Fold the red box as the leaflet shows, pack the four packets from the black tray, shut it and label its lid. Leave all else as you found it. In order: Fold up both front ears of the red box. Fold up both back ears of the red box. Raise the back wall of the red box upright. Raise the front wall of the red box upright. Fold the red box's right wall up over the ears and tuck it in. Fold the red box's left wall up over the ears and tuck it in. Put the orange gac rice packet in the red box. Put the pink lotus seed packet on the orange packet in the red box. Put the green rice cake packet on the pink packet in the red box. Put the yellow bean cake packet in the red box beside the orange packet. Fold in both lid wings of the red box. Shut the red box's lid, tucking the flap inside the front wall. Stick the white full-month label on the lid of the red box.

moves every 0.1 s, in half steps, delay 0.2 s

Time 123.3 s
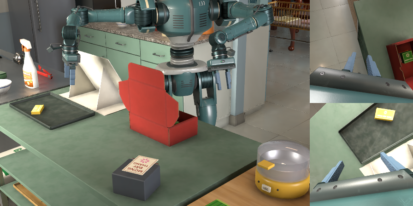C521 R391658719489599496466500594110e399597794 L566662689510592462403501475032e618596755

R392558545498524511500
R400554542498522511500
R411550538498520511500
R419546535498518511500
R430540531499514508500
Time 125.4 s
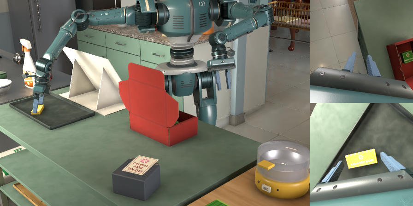C521 R347696738474597500499500600110e400600786 L566662689510592462403501475032e618596755

hold
R500500500500500500497
hold
hold
R500500500500500500497
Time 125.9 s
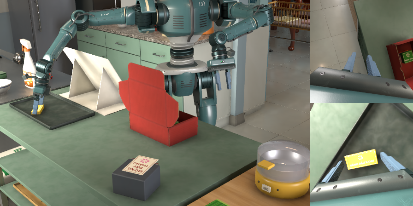C521 R347697738474597500499500600107e400601786 L566662689510592462403501475032e618596755

hold
R500500500500500500497
hold
R500500500500500500497
hold
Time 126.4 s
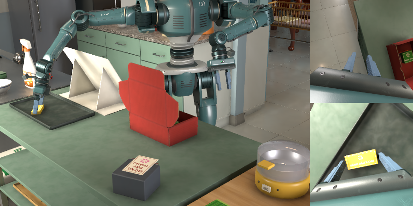C521 R347697738474597500499500600101e400601786 L566662689510592462403501475032e618596755

R500500500500500500497
hold
R500500500500500500497
hold
R500500500500500500497
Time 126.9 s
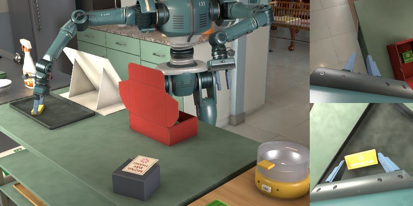C521 R347697738474597500499500600092e400601786 L566662689510592462403501475032e618596755

hold
R500500500500500500497
hold
R500500500500500500497
hold
R500500500500500500497
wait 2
R502488500500500500497
R502474500
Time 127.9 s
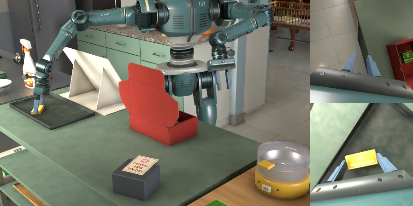C521 R347697738474597500499500600087e400601786 L566662689510592462403501475032e618596755

R504454499
R513438494500502498500
R536432484500508498500
R560434473500514498500e495496529
R586440460500520498500
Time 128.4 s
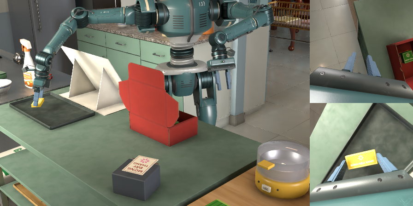C521 R349686737475597500501500600087e399598792 L566662689511592462403501475032e618596755

R603446451500524498500
R613448450502526498500
R615448449500526498500
R617448449499526496500
R615448451499526496500
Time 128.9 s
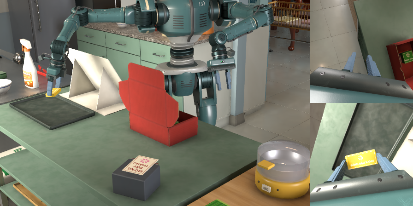C521 R378669724477597505523500597087e399597793 L566662689511592462403501475032e618596755

R618448453500526498500
R618448455500526498500
R616448457500524498500
R619450461500524498500
R624452466500524498500
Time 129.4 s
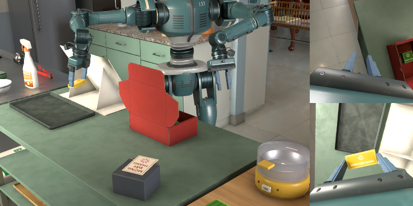C521 R409654711481598510545500589087e402599778 L566662689511592462403501475032e618596755

R625452474498522498500e530494430 Le498500500
R628458488497520496500e531490436
R627466496497520496500e536492439 Le498500500
R630482498500518498500e545500433
R628498492500514500500e556500427
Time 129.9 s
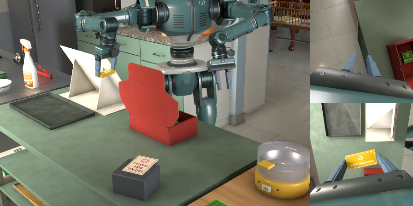C521 R444642704485598511562500578087e410598759 L566662689511592462403501475032e618596755

R620524479502512500500e564504424
R608546465502512502500
R595568453502512502500
R579578443502510502500
R567582440503506504500
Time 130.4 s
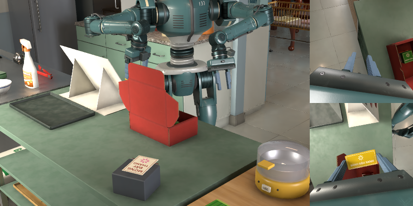C521 R472648698485598515570500571087e424599742 L566662689511592462403501475032e618596755

R556582439503504504500
R543580444502504502500
R534582449500504502500
R522584466500504502500
R511586480
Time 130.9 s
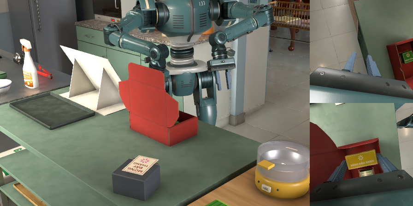C521 R489672681484597519575499566087e450610727 L566662689511592462403501475032e618596755

R500586490
R497580496
R498566500
R498548500
R498530500
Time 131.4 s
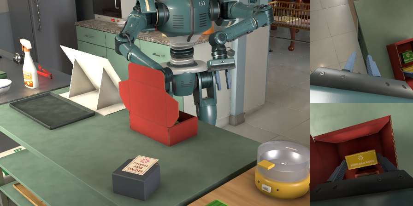C521 R491692678483597520576500566087e458618726 L566662689511592462403501475032e618596755

R500516500
hold
hold
hold
R500500498
hold
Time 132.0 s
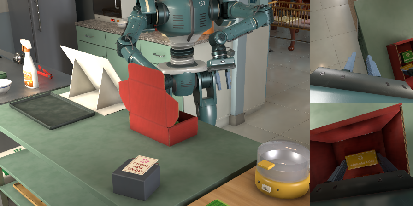C521 R490697678483597520575500566087e460622727 L566662689510592462403501475032e618596755

hold
hold
R500502500500500500512
hold
R500500500
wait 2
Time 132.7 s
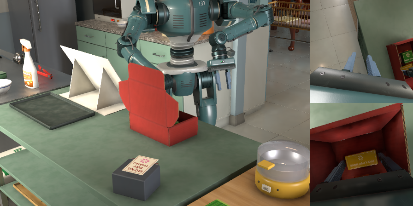C521 R490698678483597520575500566099e460622727 L566662689510592462403501475032e618596755

R500490500
R500476500
R500452500 L506490501502494502500
R500426500 L517478503503484506500
R504406499500498500500 L531458505506468513500
R510396500500494498495 L544438508511454518500
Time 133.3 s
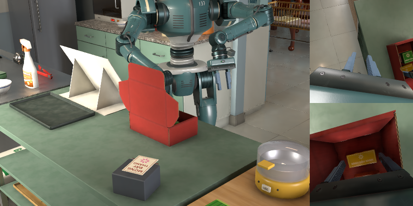C521 R490690678483597520575500566099e457617726 L567661689511592463404500472032e619595755

R522390500499484492500 L554422509514444520500
R536384500498474488477 L557418510514440522500
R549380500497466484500 L557418510514440524500
R557378498497460482473 L557416510514440524500
R556378496496452478500 L555416511514440522500
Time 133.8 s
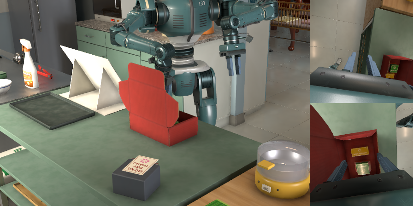C521 R497660678487598515565497576081e454604725 L580642691507597478429490431032e627588760

R554376495494446477483 L556414508514438522500
R549378491494442475500 L554414509514438524500
R549378489495440472492e525436502 L554416509514438524503
R547380490495440472500e531432503 L554418507514440522500
R545386490493444473492 L550420505512444520500
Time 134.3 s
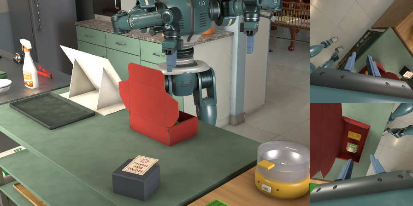C521 R511627676503600507520493598046e459589724 L595619694493599492481491402032e631581764

R535410494494454479500 L540436505509454517500
R524440496496468487500 L527458503508470511500
R513468496499484492500 L514478500505484505500
R504488497499494496500 L504492499
R500500500
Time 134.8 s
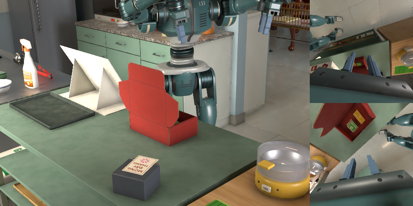C521 R520602675519598506477498597034e467579725 L606602695480598497522501403035e630575765

hold
hold
hold
hold
R498500498
hold
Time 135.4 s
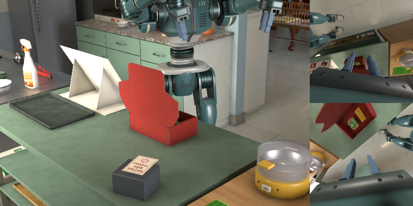C521 R520602674520598506476499597034e467579725 L606602695480598497523502403035e630575765

hold
hold
B501501498
B502504493
B504508487
B506511482
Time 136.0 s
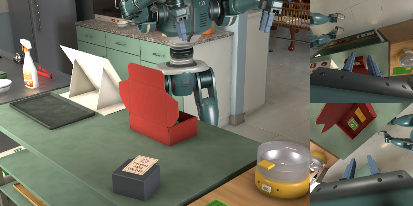C521 R520602674520598506477499597034e467579725 L606602694480598497523502403035e630575765

B508514476
B509518470
B511521464
B513524460
B515527454
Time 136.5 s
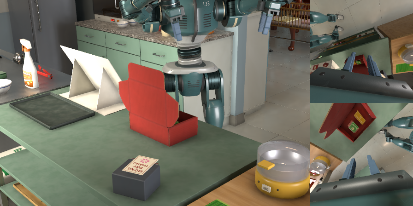C521 R515602673521598504485499599034e467579728 L602602686480598499514502401035e632575756

R502502498 B516529450
B517530448
B519533444
B520535440
B521535439
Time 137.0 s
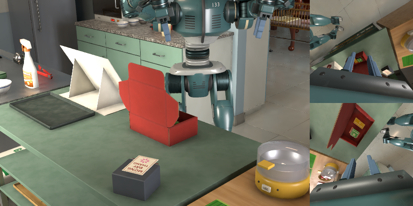C521 R504602673521598501504499600034e467579735 L592602670480598502496502400035e635575734

B521536438
B522537435
B522537435
B522538435
B522538435
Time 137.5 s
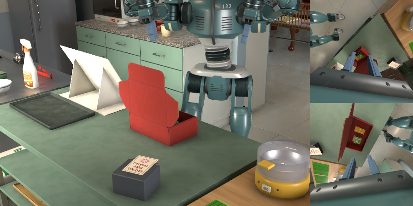C521 R489602676521598495530499596034e469579746 L573602649481598508470502405035e630575697

R500500500 B521536437
B521536437
B520534441
B519533443
B517531446
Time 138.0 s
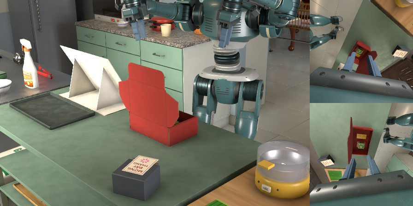C521 R476602682519598490551499586034e474579755 L552602636483598512448502415035e618575669

B516529451
B515527455
B514524459
B512521464
B510518469
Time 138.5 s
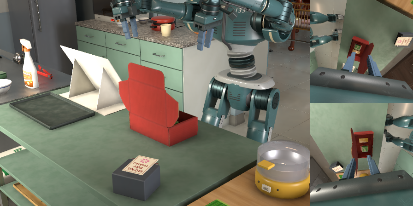C521 R468602687517598487565499576034e478579759 L535602630486598515434502425035e608575653

B507515474
B506511480
B504508486
B502505492
hold
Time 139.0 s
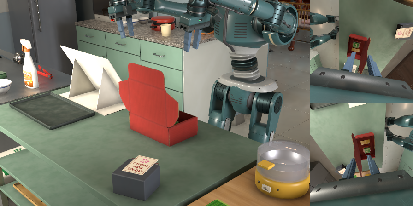C521 R464602692515598486573499569034e482579763 L524602628487598516427502432035e597575641

hold
hold
hold
hold
hold
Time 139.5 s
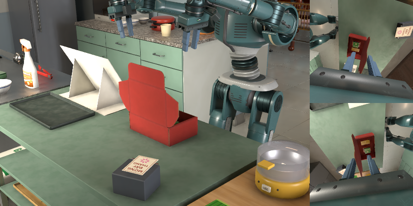C521 R464602692515598486573499568034e482579763 L524602628487598516426502432035e597575641

hold
R500506500 L500506500
R500516500e500516500 L500516500e500516500
R500530500e502530500 L500530500e498530500
R500540500e500540500 L500540500e498540500
R500548500e498546502 L500548500e502546498
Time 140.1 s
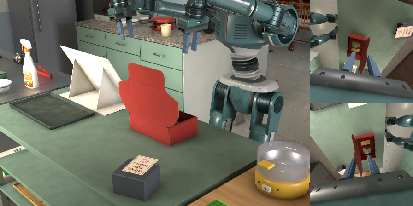C521 R464606692515598486573499568034e482582763 L524606628487598516427502432035e597579641

R500552500e496550503 L500552500e504548497
R498546500e498544500 L500546500e502542498
R500542500e500540500 L500542500e500540500
R500540500e500540500 L500540500e498542500
R500538500e500540500 L500538500e500540500
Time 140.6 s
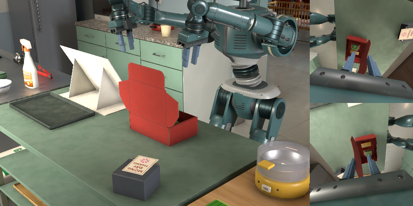C521 R464619692515598486573498568034e481595764 L524619628487598516427502432035e598591640

R500538500e500538500 L500538500e500538500
R500538500e500536500 L500536500e500536500
R500536500e500536500 L500536500e500536500
R500536502e500536500 L500536500e500536500
R500536500e500538500 L500536500e500538500
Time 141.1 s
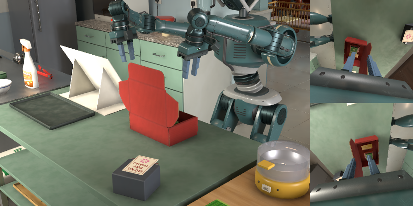C521 R464628692515598486573499568034e481603764 L524628628487598516427502432035e598599640

R500534500e502536500 L500534500e500536500
R500534500e502536500 L500536500e498536502
R500530500e504536497 L500530500e497536505
R500520500e503524495 L500518500e497524505
hold
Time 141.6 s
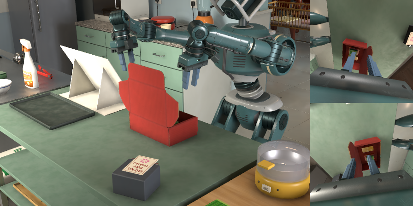C521 R464638692515598486573499568034e481613764 L524638628487598516426502432035e597609641

hold
hold
L500504500
hold
R498502498 L498502498
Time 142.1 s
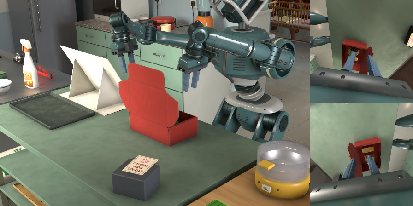C521 R464639692515598486573499568034e482616763 L524639628487598516426502432035e597612641

R489504496 L487504496
R478508490500502500500 L477508494
R467514484 L464514490
R462520482498504502500 L457516487498500502500
R471528483 L457520489
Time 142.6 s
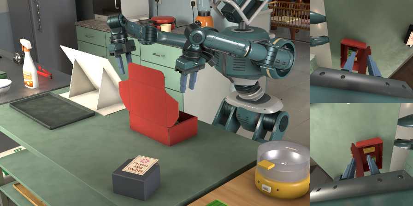C521 R459641690515598485574499568034e484616759 L519641626487598516427502432035e591613644

R483534487 L464526494
R496540490 L476536500
R503538493 L486542502
R503528495 L494536503
R502514498500500500465 L497524505500500500465
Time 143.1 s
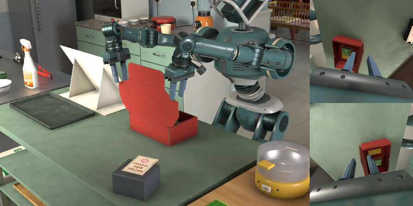C521 R455650687514598485575500567034e484620757 L511649625487598516426501432035e583616648

L498512502
hold
hold
hold
hold
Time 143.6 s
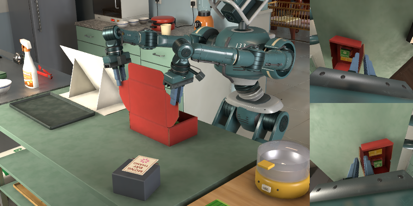C521 R456652687514598485575500567011e484621757 L510653626487598516426501432010e584618647

R502500502500504500500 L502500502500496500500
R505500503500512500500 L505500505500488500500
R509500506500526500500 L508500509500476502500
R518500509500544500500 L511500516500456502500
R524500512498558502500 L512500524498440502500
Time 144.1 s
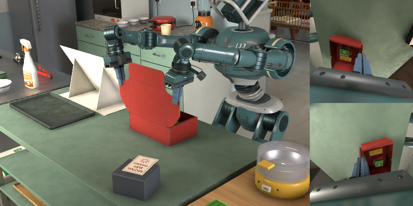C521 R457652687512598483581500559002e482622760 L511653627485598514433500426002e587618645

R530500511498568502500 L513502530499432504500
R534502508496572501500 L512502532499430504500
R536502506496574501500 L508502535499428506500
R535502504494572503500 L504504536499426508500
R537504502490572504500 L503506538498426511500
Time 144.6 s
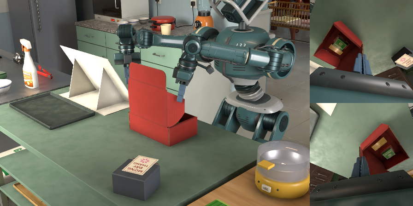C521 R464652690498597477600503501002e477623773 L515653634477597500489497401002e600617638

R538506499489572504500 L503508538496428513500
R538508499485570505500 L501510538495430517500
R539512501479566508500 L503514538494434521500
R538518506474556513500 L506520535490446526500
R534522508471542517500 L512524532485460531500e518492497
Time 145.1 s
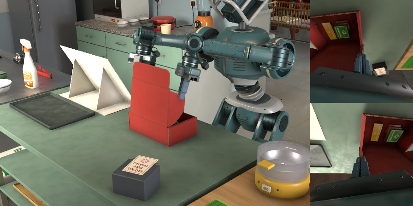C521 R474654690475593472579503439002e476622777 L516655644470593478553497415002e604614638

R529528513469524522500 L519530527479474532500
R526532520470512526500 L523536526475486533500
R522536522471506530500 L522540522473494531500
R520538519471502530500 L522540519473498531500
R517538517473500529500 L519540515473500529500
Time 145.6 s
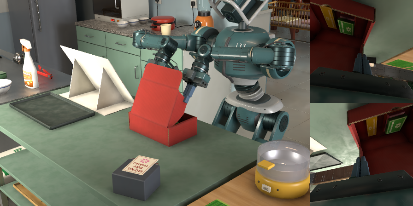C521 R483662694448573455565499424002e475627784 L520663652450573453569501428002e609615636

R513534514476500527500 L516536511476500525500
R508524511483500519500e500520500 L510526508483500517500
R505514507490500512500 L507516505490500512500
L504508501
L502504500
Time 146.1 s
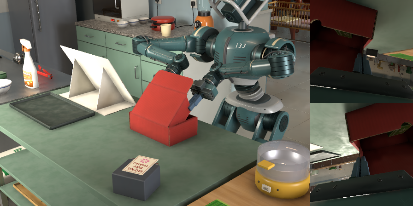C521 R486670697436551443566499425002e474634786 L524670655437552442568501427002e608621634

hold
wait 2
R500498502500502498511
R507492507502502498500
R515488516503500495516
R516484524508500490500
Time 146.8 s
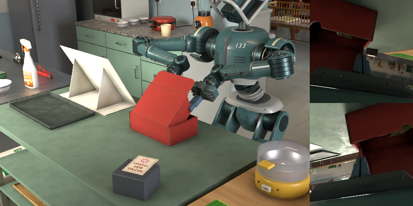C521 R486670698435550443565499424011e474634786 L524671655436550441568501427002e608622634

R510480533512500488500
R494480538514498485500
R474482537515494483500
R454476526513480480500
R445468510509464480486
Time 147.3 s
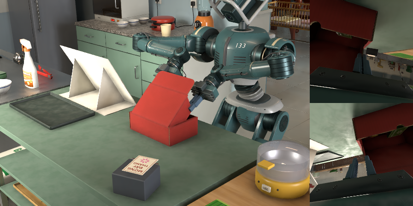C521 R488666705440560447566499425022e474631792 L524671655436550441568501427002e608622634

R444462481506450477500
R455462453508440474481
R473468426514436473500
R496476409520438474500
R523490402523446480500e494480371
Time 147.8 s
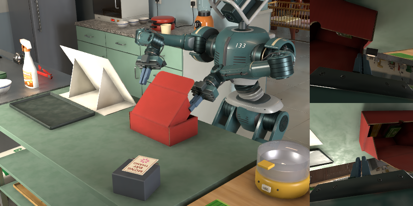C521 R474656702481576437589487457000e476628807 L524671655437550441569501427002e608622634

R540504404522454486500
R552514406521462492500 L500500500
R556520413520468497500 L502500502502500500512
R558524425516474499500 L507494507502500498500e504488499
R554528440512482500500 L517488513505500495520e505484503
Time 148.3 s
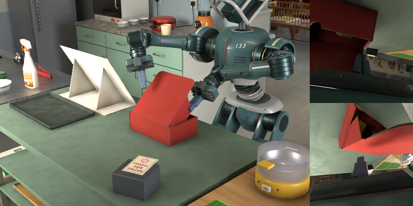C521 R483656676519587454597477496000e478625770 L524671655437550441569501427002e608622634

R547530455510490500500 L525480516509500492500e516478501
R541528466506494501500 L534478508512500490500
R529522479504498501500 L539480491516500487500
R516516489502498502500 L541484477521504490500
R507508495 L535484469529510505500
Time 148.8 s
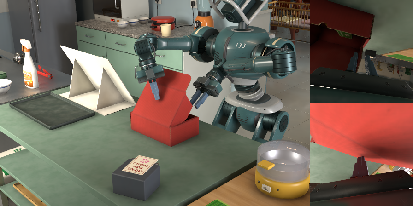C521 R495662662525591466597476507000e484626754 L531667657440559445569502427022e615617634

L529482469538514522503
L523478472545518539500
L518474475549520550504
L513472481551520548500
L510472486551520538503
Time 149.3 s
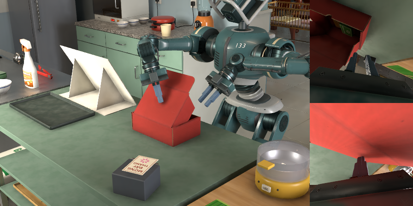C521 R496664661524591467597477507000e485626753 L539662649425561474556537426029e652628634

L503476493549518526500
L498478498546516516500
L494482503542516509500
L495484505544516507503e495520495
Re500500500 L495482507550520507500e489532494
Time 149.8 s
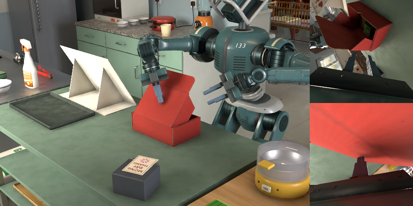C521 R497664661524591467597477507000e485626753 L541656647410543509531577444032e665633639

L494478509556522506500e480538491
L492472510562524503503
L492472512569524500500
L490474514571522490500
L487478519571522477500
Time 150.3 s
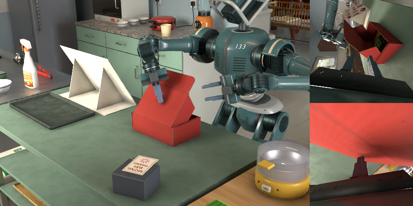C521 R496664661524591467597477507000e485627753 L539650648415524546521597488038e658641636

L485480521568520470500
L485484521564520469500
L487486519552516473503
L490492512537512479500
L495494507522506488500
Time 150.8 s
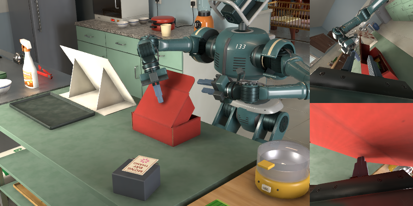C521 R496664661524591467597477507000e485627753 L536644653428506569542583537038e648644633

hold
hold
hold
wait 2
L493500507
L485500517500500500496
